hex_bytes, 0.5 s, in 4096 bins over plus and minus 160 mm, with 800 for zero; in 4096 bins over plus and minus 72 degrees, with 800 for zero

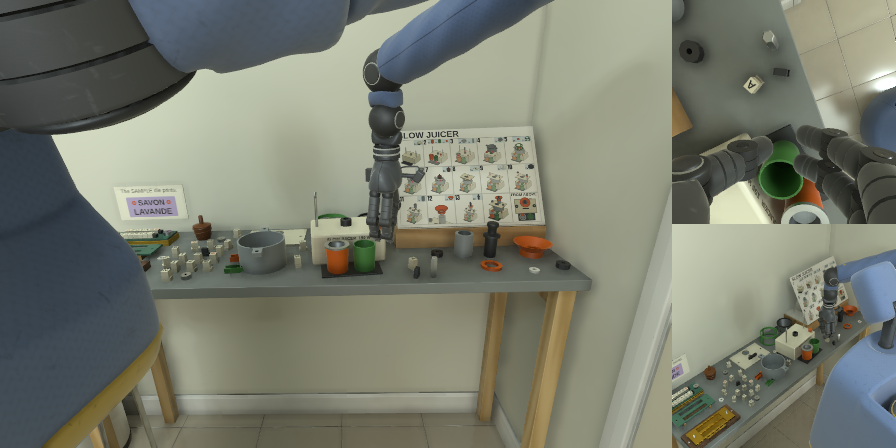R 112 308 814, 2 100 6, -45 6 -89, 20, tips 0 -22 176, 15 21 178, -15 20 178. Base. Camera 426, -1 33 94, 100 4 0

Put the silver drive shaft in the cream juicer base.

BAF70E8B27B67E0477DDF800800800800800800800800800800800800
